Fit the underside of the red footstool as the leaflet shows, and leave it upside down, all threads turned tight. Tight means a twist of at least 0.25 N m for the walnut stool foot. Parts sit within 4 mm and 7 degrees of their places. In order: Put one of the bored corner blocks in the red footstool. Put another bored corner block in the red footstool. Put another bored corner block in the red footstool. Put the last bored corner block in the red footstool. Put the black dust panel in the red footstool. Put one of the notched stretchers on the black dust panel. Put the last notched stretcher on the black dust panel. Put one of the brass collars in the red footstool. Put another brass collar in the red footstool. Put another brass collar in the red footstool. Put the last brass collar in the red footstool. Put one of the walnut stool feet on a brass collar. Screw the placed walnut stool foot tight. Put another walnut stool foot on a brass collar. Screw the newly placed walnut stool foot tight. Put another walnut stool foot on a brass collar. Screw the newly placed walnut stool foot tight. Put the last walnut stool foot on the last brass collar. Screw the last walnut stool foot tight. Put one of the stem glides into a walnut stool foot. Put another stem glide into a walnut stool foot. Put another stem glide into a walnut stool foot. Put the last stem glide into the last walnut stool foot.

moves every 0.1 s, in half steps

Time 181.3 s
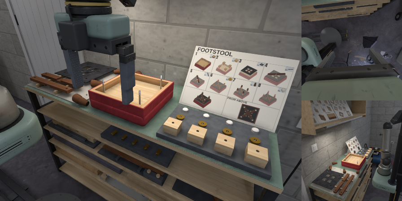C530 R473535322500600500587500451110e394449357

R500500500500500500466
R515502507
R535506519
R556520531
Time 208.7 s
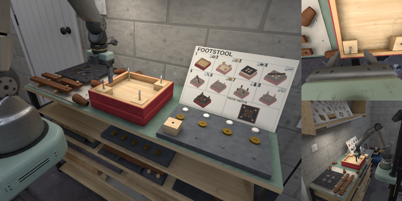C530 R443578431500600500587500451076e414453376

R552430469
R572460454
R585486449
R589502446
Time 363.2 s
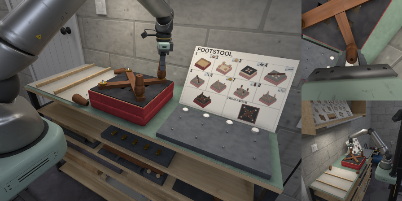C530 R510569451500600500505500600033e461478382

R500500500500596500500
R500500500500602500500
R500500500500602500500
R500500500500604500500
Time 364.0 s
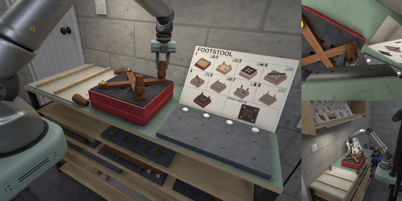C530 R510570451500600500600500493033e453476390

R498500499498604499500
R498498499498602499500
R498498499498602499500
R498498499498602499500
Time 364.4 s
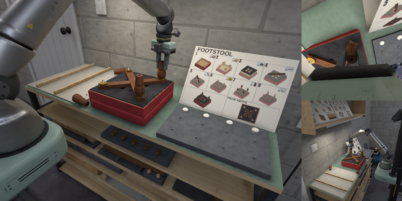C530 R510570451500600500565500424033e448476394

R498498499498604499500
R498498499498604499500
R498498499498602499500
R498498499498602499500
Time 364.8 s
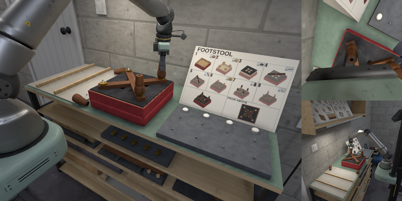C530 R510570451500600500490500400033e444477399

R498498499498604499500
R498498499498602499500
R498498499497602501500
R498498499499602502500
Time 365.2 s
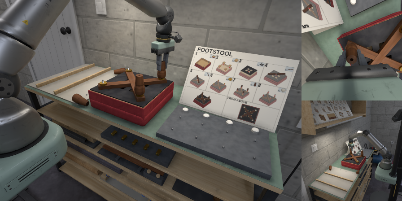C530 R510570450500600500429500430033e440478403

R500498500499604502500
R500498500499604502500
R500498500497598501500
R500498500497580501500e483516523
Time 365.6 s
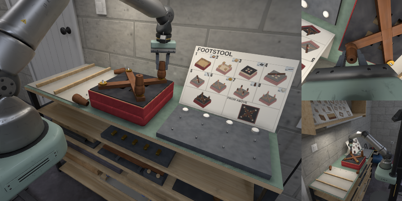C530 R510570450500600500400500509033e436480408

R500498500500558500500
R500498500500530500500
R500498500500510500500
hold
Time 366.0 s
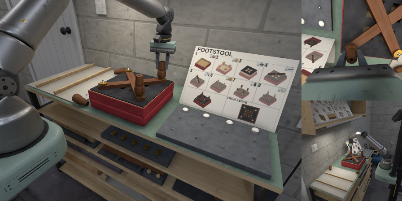C530 R510570450500600500404500529033e434482410

hold
R500498500500500500510
hold
hold
hold
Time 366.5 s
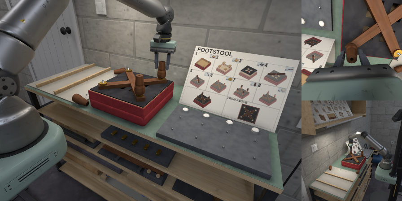C530 R510569450500600500404500529043e434482410

R500500500500490500500
R500500500500458500500
R500500500500428500500
R500500500500410500500
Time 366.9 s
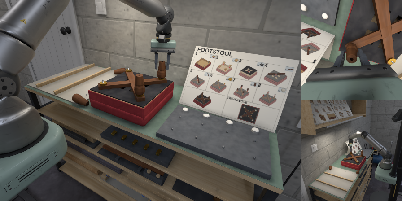C530 R510569450500600500400500499043e436481408

R500500500500400500500
R500500500500396500500
R500500500499396502500
R500500500499398502500
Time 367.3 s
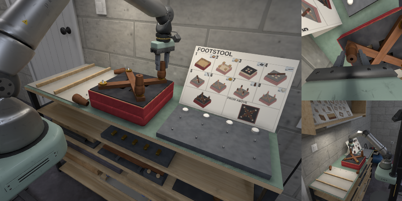C530 R510569451500600499431500428043e440478404

R500500500500398500500
R500500500502398501500
R500500500500398500500
R501500498500396500500
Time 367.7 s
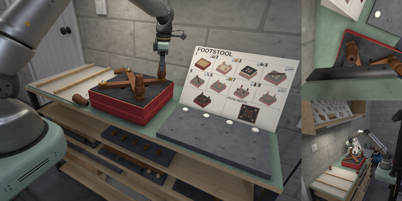C530 R510569451500600500503500400043e444477399

R498500499500396500500
R500500500500398500500
R500500500499398502500
R500500500499398502500
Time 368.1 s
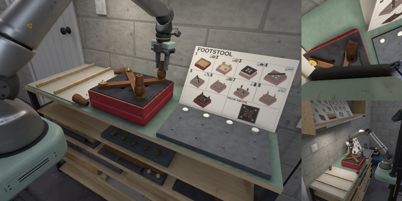C530 R510569451500600500567500426043e448476394

R500500500500398500500
R500500500500396500500
R500500500500396500500
R500500500500398500500
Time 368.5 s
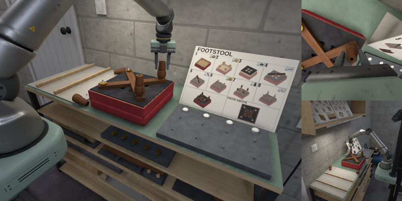C530 R510569451500600500600500507043e452476390

R500500500500398500500
R500500500500398500500
R500500500500398500500
R500500500499398502500
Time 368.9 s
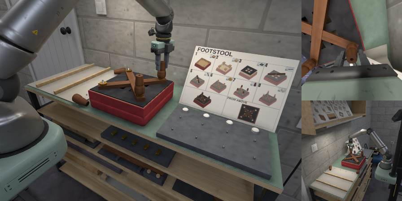C530 R510569451500600500573500569043e457476386

R500500500499398502500
R500500500502396501500
R500500500502402501500
R500502500500428500500
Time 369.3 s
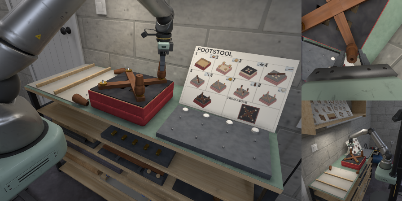C530 R510569450500600500493500600043e461478382

R500502500500456500500
R500500500500480500500
hold
R499502502500500500500
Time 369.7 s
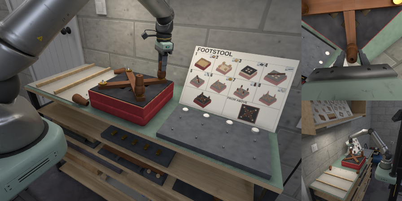C530 R510570450500600500473500596043e463478381

hold
R500500500
R501500498500500500460
R501500498500500500460
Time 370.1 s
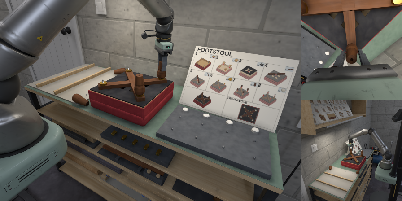C530 R510570450500600500472500596041e463478381

R500500500500500500460
hold
hold
R500500500500518500500
R500500500500546500500
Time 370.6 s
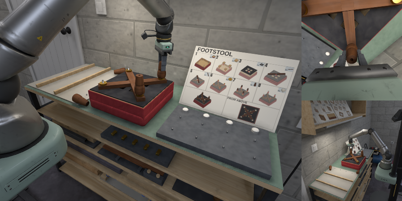C530 R510570451500600500478500598033e462478381

R500500500500572500500
R500500500500592500500
R500500500500602500500
R500500500500602500500
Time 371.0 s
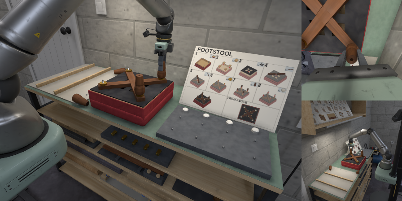C530 R510570451500600500543500590033e459477385

R500500500498602499500
R500500500498604499500
R500500500498602499500
R500498500500602500500
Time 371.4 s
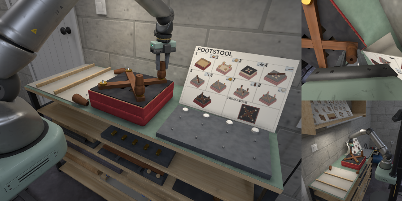C530 R510570451500600500594500533033e454476389

R500498500500604500500
R500498500498604499500
R500498500498604499500
R500498500500602500500
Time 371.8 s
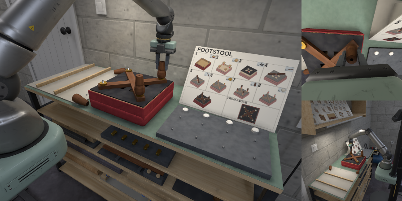C530 R510570451500600500589500454033e450476393

R498498499500602500500
R498498499498602499500
R498498499498604499500
R498498499498604499500
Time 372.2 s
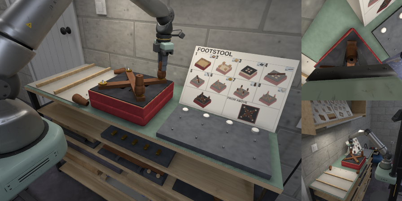C530 R510570451500600500530500404033e446476397

R498498499498602499500
R498498499498602499500
R498498499498602499500
R500498500498602499500
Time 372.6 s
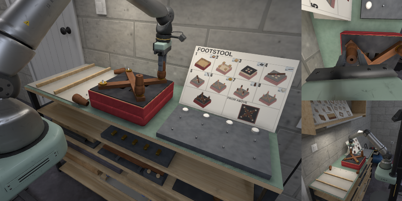C530 R510570451500600500452500412033e441477402

R500498500498604499500
R500498500500604500500
R500498500500604500500
R500498500500604500500e478516527
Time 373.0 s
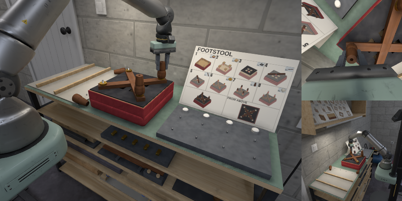C530 R510570451500600500404500472034e437480406

R501498498500594500500
R498500499500576500500
R500500500500550500500
hold
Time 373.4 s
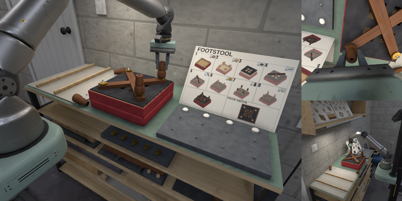C530 R510570451500600500403500525033e434482410

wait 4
R498504499
hold
hold
R498504499500504500521
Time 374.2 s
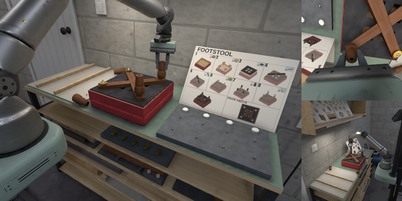C530 R510570451500600500404500527032e434482410

hold
hold
hold
R500490500
